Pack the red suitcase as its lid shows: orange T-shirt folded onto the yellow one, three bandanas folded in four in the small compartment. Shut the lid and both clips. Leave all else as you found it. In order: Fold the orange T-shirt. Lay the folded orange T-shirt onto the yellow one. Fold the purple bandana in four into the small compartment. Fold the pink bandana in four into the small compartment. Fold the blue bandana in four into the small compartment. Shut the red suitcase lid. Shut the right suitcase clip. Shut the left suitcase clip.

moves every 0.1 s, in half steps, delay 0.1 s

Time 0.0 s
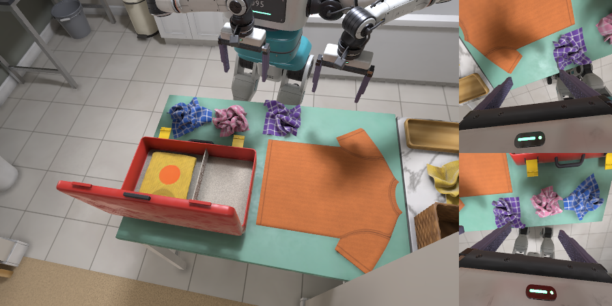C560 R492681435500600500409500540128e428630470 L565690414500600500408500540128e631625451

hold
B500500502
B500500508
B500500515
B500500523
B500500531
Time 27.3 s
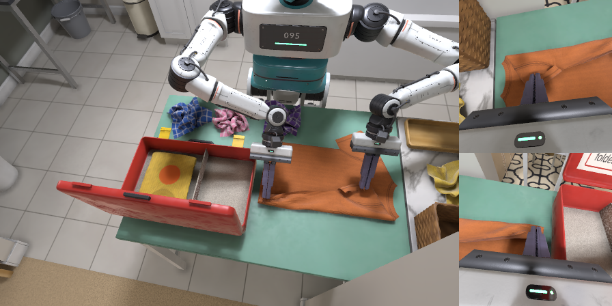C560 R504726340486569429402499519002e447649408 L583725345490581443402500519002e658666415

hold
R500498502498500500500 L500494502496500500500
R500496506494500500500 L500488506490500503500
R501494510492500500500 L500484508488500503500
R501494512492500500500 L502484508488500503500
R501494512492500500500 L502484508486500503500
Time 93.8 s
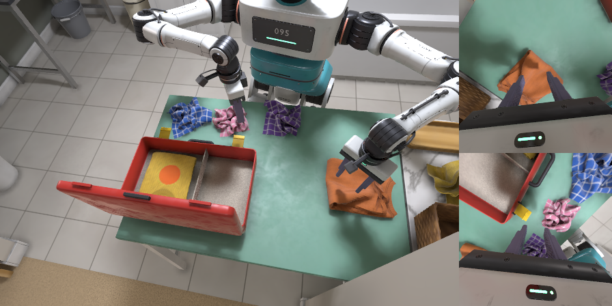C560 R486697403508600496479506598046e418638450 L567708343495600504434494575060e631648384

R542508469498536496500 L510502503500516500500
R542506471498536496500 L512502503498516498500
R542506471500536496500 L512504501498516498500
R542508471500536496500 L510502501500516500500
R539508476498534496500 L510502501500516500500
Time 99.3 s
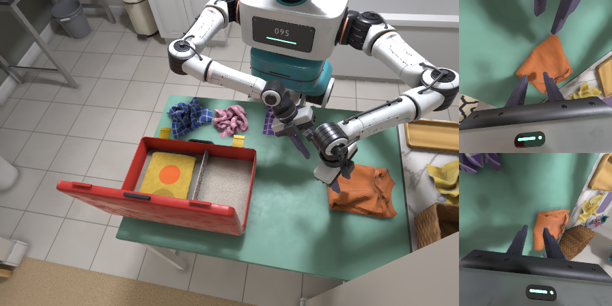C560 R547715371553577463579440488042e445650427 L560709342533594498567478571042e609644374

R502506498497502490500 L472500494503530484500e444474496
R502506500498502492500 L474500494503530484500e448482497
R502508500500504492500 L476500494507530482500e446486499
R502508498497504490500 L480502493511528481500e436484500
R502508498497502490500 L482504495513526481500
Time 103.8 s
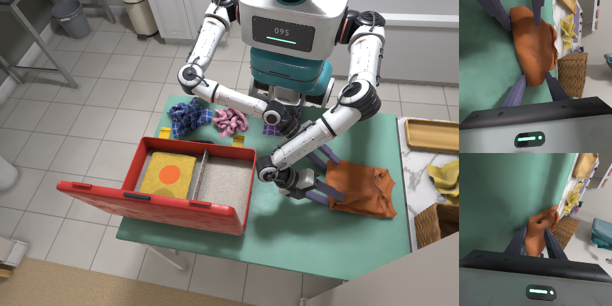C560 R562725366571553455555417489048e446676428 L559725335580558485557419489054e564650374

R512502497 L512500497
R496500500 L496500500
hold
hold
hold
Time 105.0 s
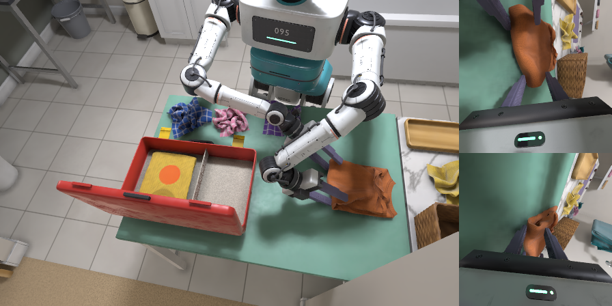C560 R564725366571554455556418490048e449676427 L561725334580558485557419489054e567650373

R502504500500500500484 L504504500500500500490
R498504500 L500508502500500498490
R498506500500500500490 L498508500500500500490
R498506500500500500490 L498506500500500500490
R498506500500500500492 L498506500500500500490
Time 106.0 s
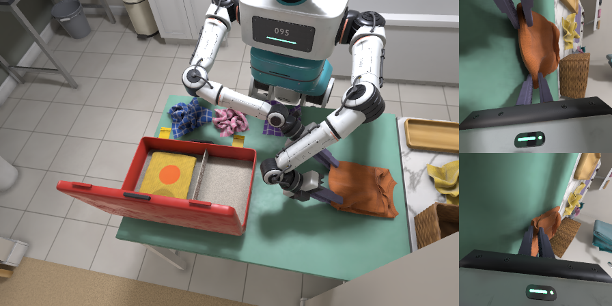C560 R565727366571554455556418489015e450678428 L562728334580558485557419489014e567651373

R500500500500500500493 L500500500500500500493
R500500500500500500493 L500500500500500500493
R500500500500500500493
hold
hold
hold
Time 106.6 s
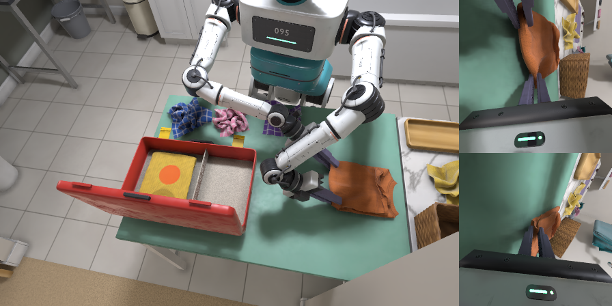C560 R565727366571554455556418490015e450678428 L562728334580558485557419489008e567651373

hold
hold
hold
hold
hold
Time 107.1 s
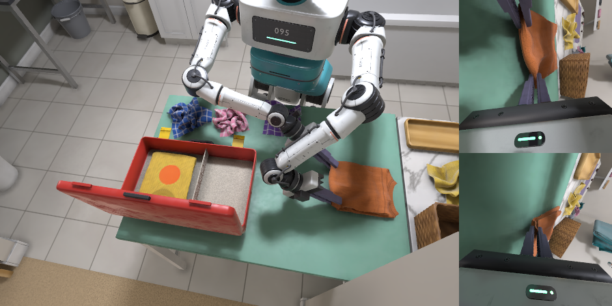C560 R565727366571554455556418489009e450678428 L562728334580558485557419489008e567651373

hold
hold
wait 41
R496484502502498508500 L498482500502498506500
R492468502503498516500e505434482 L494464502505496512500
R490458503503498520500 L492454504505496516500
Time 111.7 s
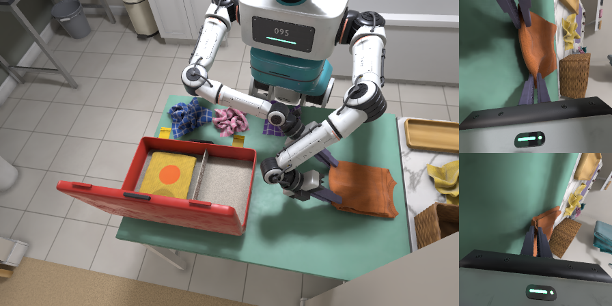C560 R564725366569557456559420489009e450676427 L561725334578561486560421489008e568650373

R486456503503496520500 L490456505505494518500
R484454505503494518500 L488454503505492518500
R484452505503494518500 L488452505505492518500
R484452505503496520500 L486450505505494520500e524464502
R482450505503496522500 L486450505505492520500e524466504
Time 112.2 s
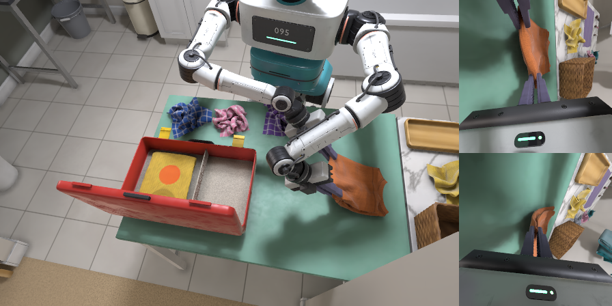C560 R560713367560570460573432490008e451657424 L558713336567574493573432489008e576641372

R480448507503494522500 L484448505505490520500e522472505
R478446505503492522500 L484448505505490522500e522472505
R476446505503492522500 L482444507505492522500e522470507
R476442507501492522500 L482442507507492522500e519464511
R474440508501492524500 L480440507507490522500e515460515
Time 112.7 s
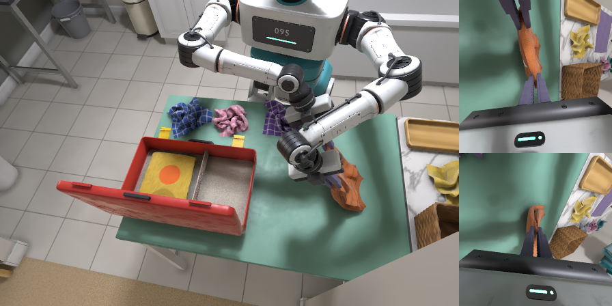C560 R554698369546582465585448493008e455642424 L554698337552586502585449493008e583632374

R472440508501492524500 L478440507505488524500e515466513
R470440508501492524500 L479440509505488524500
R466440508501490524500 L477440509505488524500
R464442508502490526500 L475442510506488526500
R462444508500490526500 L473444510506488526500e511476511
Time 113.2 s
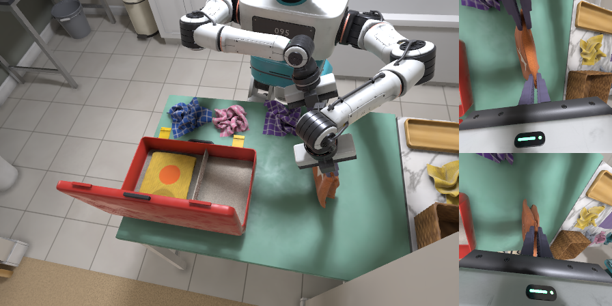C560 R546681371530590470595469501008e459629426 L548681339531595511595469500008e587624377

R460448506500488526500 L472448508504486526500e507470512
R456452505500486526500 L468452508504484526500e509478509
R452454505500484526500 L466454508506482526500e512488507
R448456505498482528500 L464454506504482528500e514492505
R442456504498480528500 L460456506504480530500e518494505
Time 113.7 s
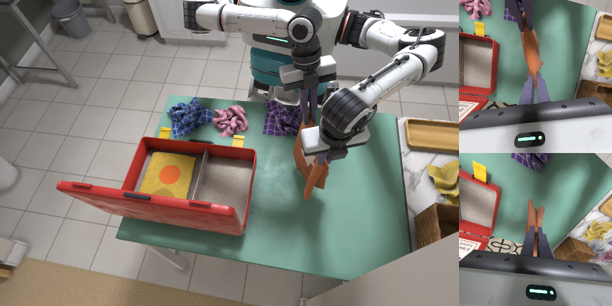C560 R534668373511595471599493514008e464618430 L539668342505598518599493514007e590619379

R438456504500480528500 L458458507502480530500
R434460502500478528500 L456460507500478528500
R432466500498478528500 L456466507500478526500
R432474500498478526500 L454474507500478526500
R432484500498480524500 L454482507499478524500
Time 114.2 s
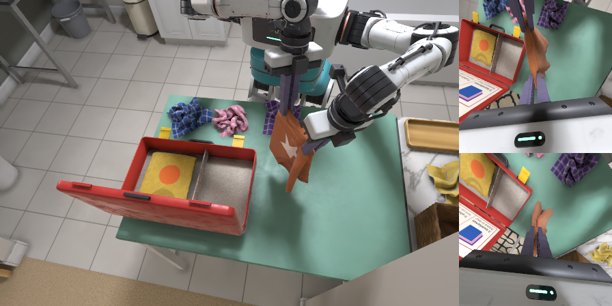C560 R517657373492595470592518533008e463612435 L528657343476596516593518533007e596617381

R430488498495480522500 L452488507497480522500
R434494498495480518500 L454492507497482520500
R458498499497488512500 L470496506499488512500
R486500499
hold
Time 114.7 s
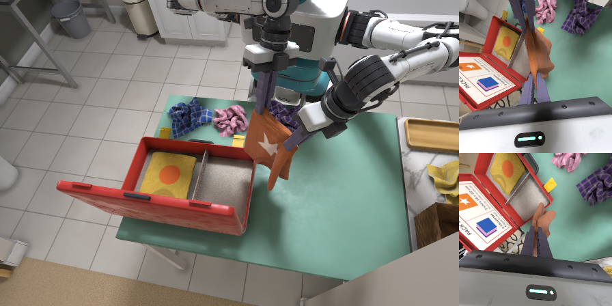C560 R502655373483592464582533546008e454610439 L517655345459591509583533546007e602618381

L502498498500500502500
R500500500
hold
hold
hold
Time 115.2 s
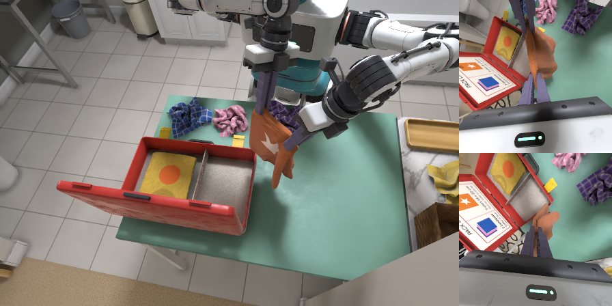C560 R502655373482592464582534546008e454610439 L517655345458590509582533546007e602618381

hold
hold
L500500500
hold
hold
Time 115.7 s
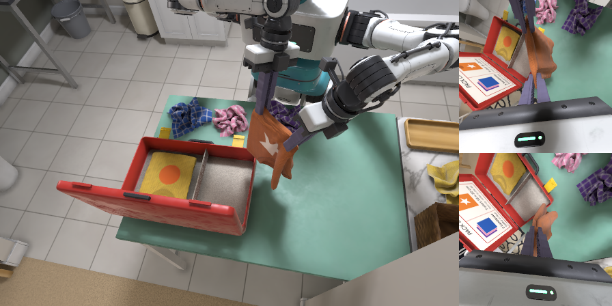C560 R502655373482592464582534546008e454610439 L517655345459591509583533546007e602619381

hold
hold
hold
hold
hold
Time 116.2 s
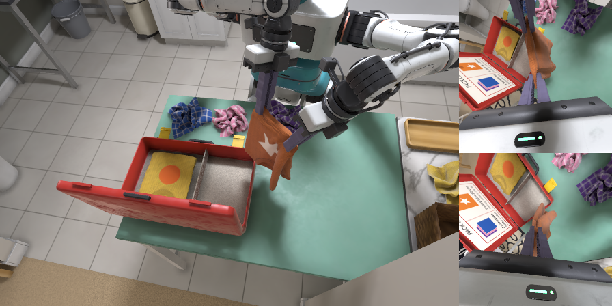C560 R502655373482592464582534546008e454610439 L517655345459591509583533546007e602619381

hold
hold
hold
hold
hold
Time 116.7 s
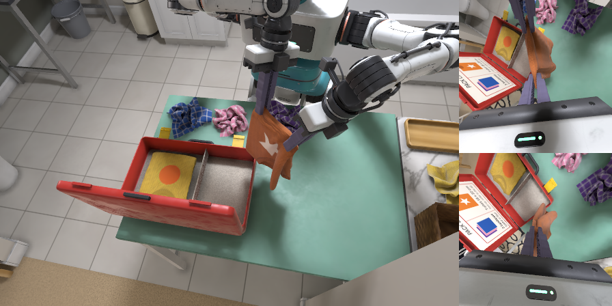C560 R502655373482592464582534546008e454610439 L518655345459591509583533546007e602619381

hold
hold
hold
hold
R468490496498490506500 L478490501497490508500
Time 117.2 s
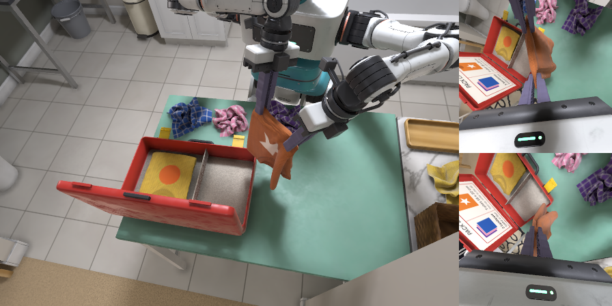C560 R502655373482592464582534546008e454610439 L517655345459591509583533546007e602619381

R437480494495482512500 L454480503495482516500
R421476493493480516500 L444474505493480518500
R421478489493478516500 L444478503493478516500
R423486487493478516500 L444484501493478516500e500486508
R423494487493480514500 L440492502493480514500e497484508
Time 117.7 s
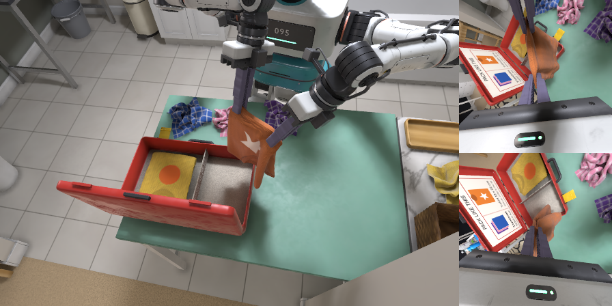C560 R485650370479587456569545556008e444610444 L505650346446584496569546556007e604617382

R423498485493480512500 L440496502493480514500e490486507
R423498485493480512500 L442498502493480514500
R423498483493482512500 L442498500491480513500
R425498483493484512500 L440496500491482511500
R427500483493484510500 L440498500493484510500
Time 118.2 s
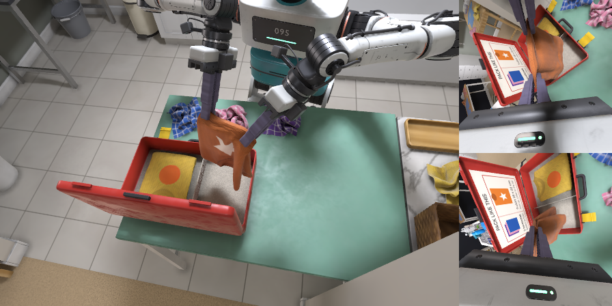C560 R464649366478581446552557564008e429615452 L489649346439576479551558564007e600613384

R429498482493484508500 L442500500493484510500e465478510
R431498484493484508500 L444498499493484510500e461474514
R433500484493486508500 L444498499493484508500
R435500484493486508500 L444500498493486508500
R435502482493488508500e472520532 L444500496493488508500
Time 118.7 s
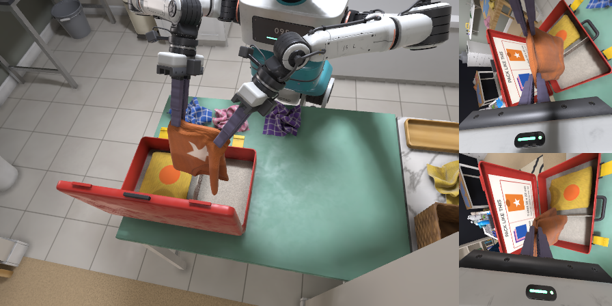C560 R445649361480575437537565566008e418622460 L473649346437570465537566566007e589608387

R435500482492488506500 L446500495492488506500
R437500482492488506500 L446500495492488506500
R439502482492490506500 L445500493492488506500
R441502480492490504500 L447502493492490506500e443490522
R443502480492490504500 L449502493492490504500
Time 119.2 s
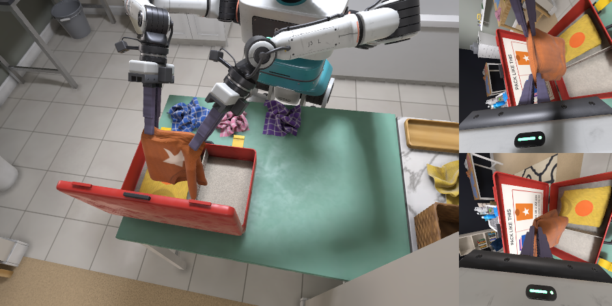C560 R428649356483570430526571565008e411628467 L457649344438563454526572565007e575605390

R445504481494492504500 L451502493494490504500
R447506481494492504500 L451506493494490504500
R447508481494492504500 L453508491494492504500
R449510483494494504500 L453510493494492504500
R451510483494494504500 L455512491494492504500
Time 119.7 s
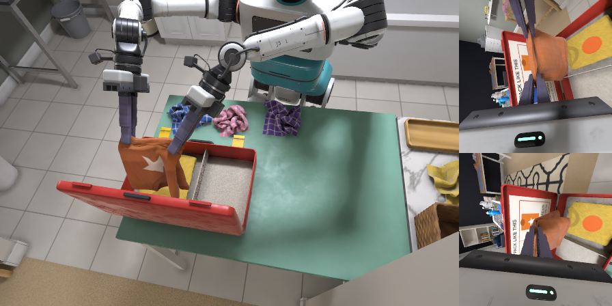C560 R413651350487566426518575563008e408633469 L444651342440559446518576562007e559606395

R453510483494494504500 L457512491496494504500
R455510485496494502500 L459510491496494502500
R459512485496496502500 L461510490496494502500
R463510486496496502500 L465510492496494502500
R477506491 L482506495
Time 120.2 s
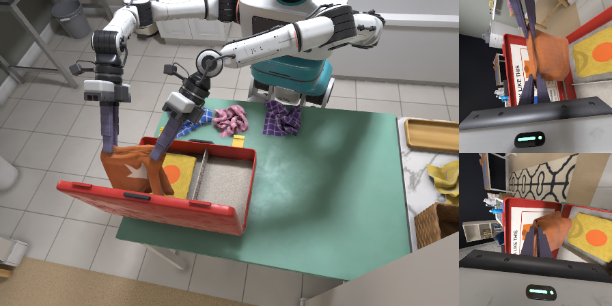C560 R401654346490562422513578561008e407638469 L432654340442555440512579560007e546613398

hold
L504500498
hold
hold
hold
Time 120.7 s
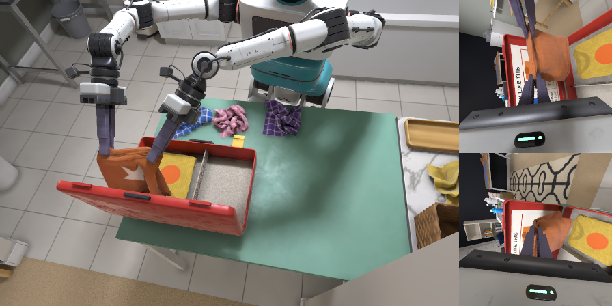C560 R400655345491562422512579561008e407639469 L431655339442554439512579560007e543615399

hold
hold
hold
hold
hold
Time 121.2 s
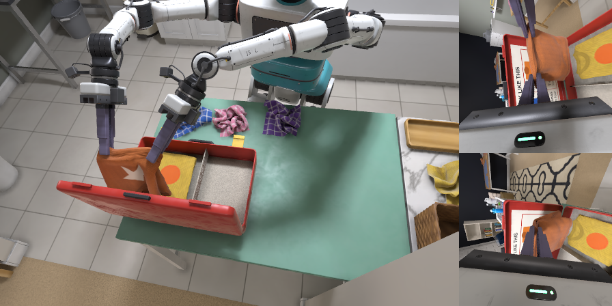C560 R400655345491562422512579561008e407639469 L431655339442555439512579560007e543615399

hold
hold
hold
hold
hold
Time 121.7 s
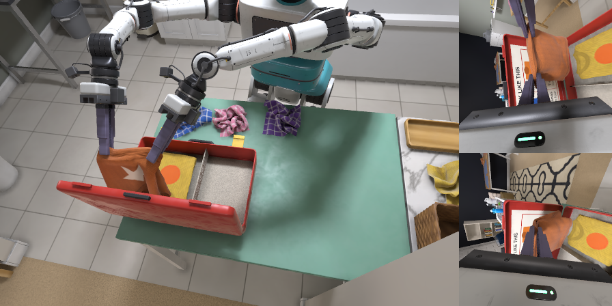C560 R400655345491562422512579561008e407639469 L431655339442555439512579560007e543615399

hold
hold
hold
hold
R498510496500500502500 L500510498
R496520494 L498520494502500500500
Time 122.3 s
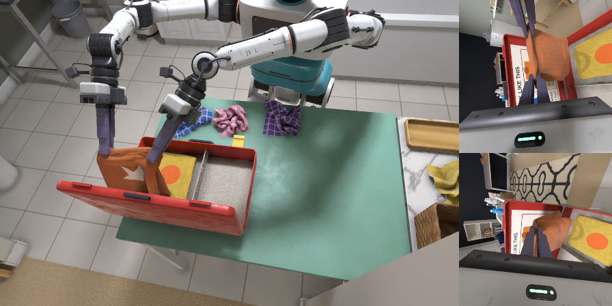C560 R400655345491562422512579561008e407639469 L431655339442555439512579560007e543615399

R496526494502500502500 L498528494
R496528496 L498526496502498500500
R498528496 L498526498502498500500e497520488
R496530498502500500500 L498528496e499526482
R498532498 L500532496502498500500
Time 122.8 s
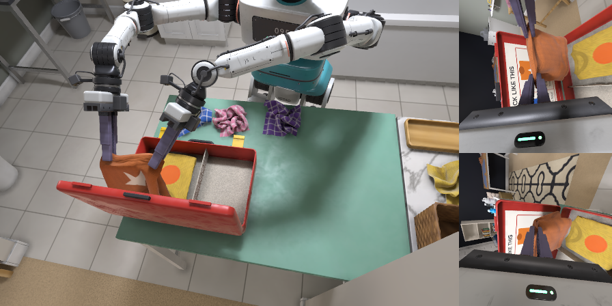C560 R399661344490562423511578561008e407641468 L430661338443556440512578562007e541619397

R498534498502500500500 L500532500
R498534500 L498532502502500498500
R498534500502502500500e498504502 L498534500
R498534504 L500534504
R501532510 L503534510502498500500e501514490
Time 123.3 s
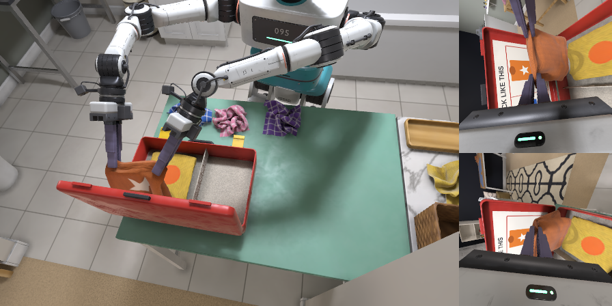C560 R398671344490564424512577563008e406644468 L430670338444558441512577563007e540624395

R501534518502500500500 L503532516e503514490
R503534520 L503534520
R503534524 L505534524500498498500
R503534524502500500500 L505532524502498498500e500506496
R503534524 L506532526e501512490
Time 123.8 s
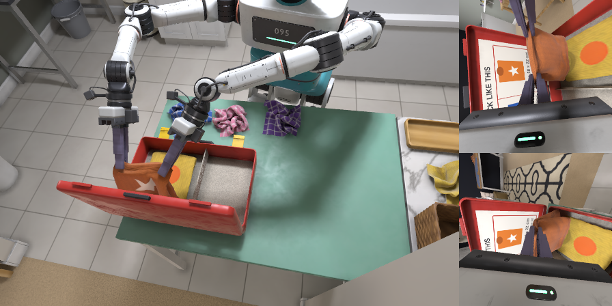C560 R399680348490565425512576564008e404647474 L430680342445559440512576564007e540626394

R503534522502500500500 L505534524502498500500e501512492
R504532526 L505532524502498498500
R504530526502500500500 L506530526
R506532528 L506530528
R506532528502500500500 L506530528502498498500
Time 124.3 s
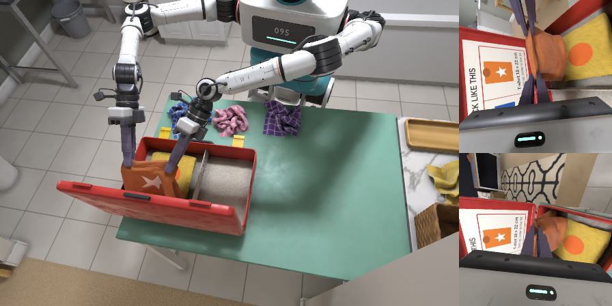C560 R400688355490566426512575565008e402650480 L432689349447561441512575565007e540628392

R506530526504500500500 L506530528
R504528526 L506528528502498498500e500520492
R506528526 L506528526
R506528526502500500500 L505526524502498500500
R504526526 L506526528502498498500
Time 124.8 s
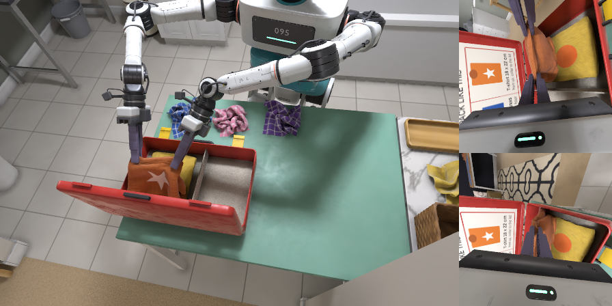C560 R402696362491568427513574566008e400653486 L433697356449562441513574566007e539632392

R504524526502500500500 L506526526
R505524524 L505524524502498498500
R505524524502500500500 L505522524
R503524524504500500500 L503522524502498500500
R503522522 L505522522504498498500e498522494
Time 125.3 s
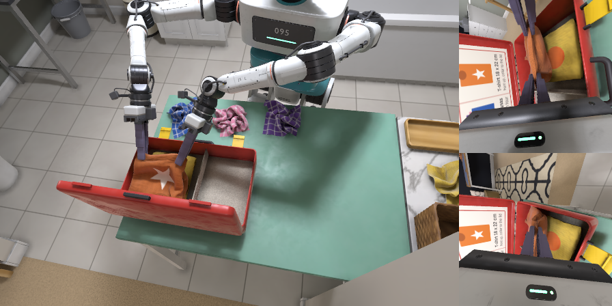C560 R403703369491569428513573567008e400655492 L434703363451564441513573568007e537633393

R503520520 L505520520e500522492
R503518520502500500500 L505518520
R503516518 L503514520
R503514516 L503514518502498498500
R503508510 L503508510
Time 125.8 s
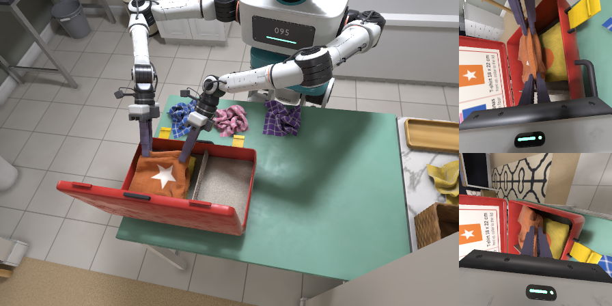C560 R404709375491570429513571569008e400656497 L435709369452565442513571569007e536637392

hold
L500500500
R500500500502498500500
hold
hold
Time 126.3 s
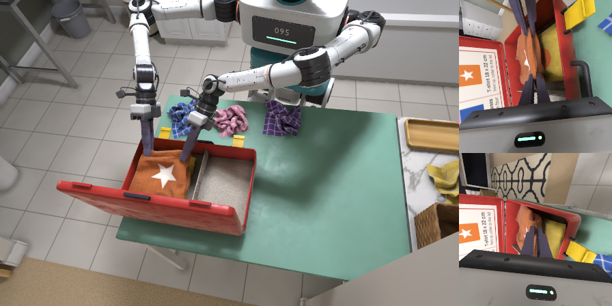C560 R404710376492570430513571569008e400656498 L436710370453566442513571569007e535638393

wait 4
R500502502 L500500502
R500504504 L500502506
R500506508 L501504510
R501506510498500498500 L503506512
R501506510 L503506510498500502500e502510496
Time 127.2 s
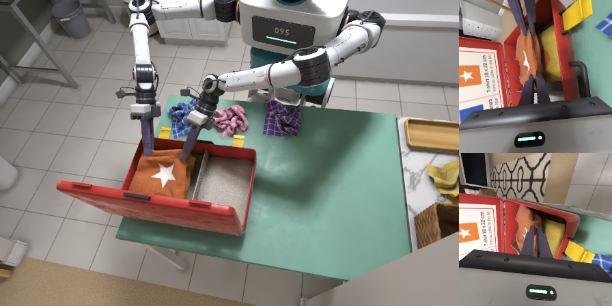C560 R405710377492571430513571570008e400656498 L436710371453566442513571569007e535638393

R501506510 L503506510498500500500e502512496
R501506510 L502506508e500514496
R501506510 L503504510e498510498
R501506510 L503504510e500508498
R501506510 L501504510
